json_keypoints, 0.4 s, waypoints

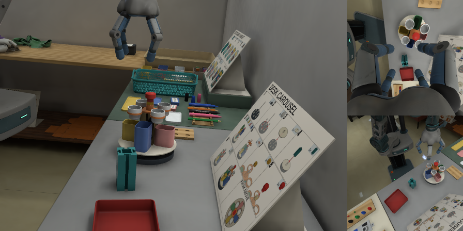R 481 176 320, 0 0 -100, 88 -48 0, 84, tips 0 -49 157, 54 0 158, 0 54 158, -54 0 158. Camera 808 -699 470, -22 92 -33, 96 26 8
{"arm": {"points": [480.9, 176.4, 439.9, 435.0, 201.3, 319.9, 526.4, 151.7, 319.8], "thumb": [0.0, -49.2, 157.4], "index": [53.8, 0.0, 157.5], "middle": [0.0, 53.8, 157.5], "ring": [-53.8, 0.0, 157.5]}}

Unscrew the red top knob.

{"arm": {"points": [495.8, 202.9, 428.3, 487.0, 238.1, 308.3, 503.7, 167.2, 308.3], "thumb": [0.0, -36.6, 157.4], "index": [34.9, 0.0, 157.6], "middle": [0.0, 34.9, 157.6], "ring": [-34.9, 0.0, 157.6]}}
